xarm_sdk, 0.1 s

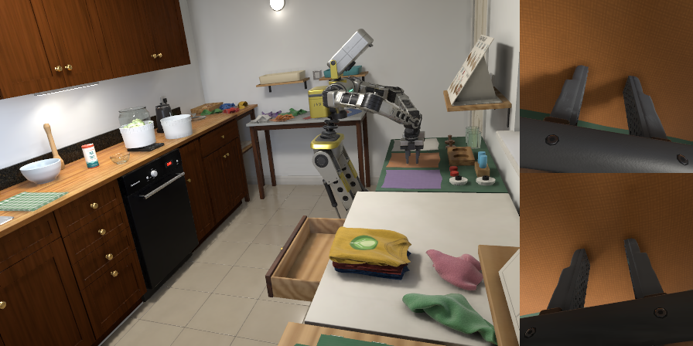R 445 -202 814, 0 5 -100, 100 -2 0, 36. L 447 -71 814, 0 -5 -100, -100 2 0, 36. Base. Camera 567 -2294 1501, -41 86 -31, 91 39 -14
right.set_servo_cartesian([445.4, -202.2, 813.5, 179.8, -2.6, 89.1])
right.set_gripper_position(275)
left.set_servo_cartesian([447.1, -71.1, 813.6, -179.9, -2.9, -91.2])
left.set_gripper_position(280)
base.move(0.0, 0.0, 0.0)

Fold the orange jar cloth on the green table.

right.set_servo_cartesian([445.3, -202.3, 809.6, 179.9, -2.7, 89.1])
left.set_servo_cartesian([447.1, -71.2, 809.5, -180.0, -3.0, -91.2])
base.move(-0.1, 0.0, 0.0)
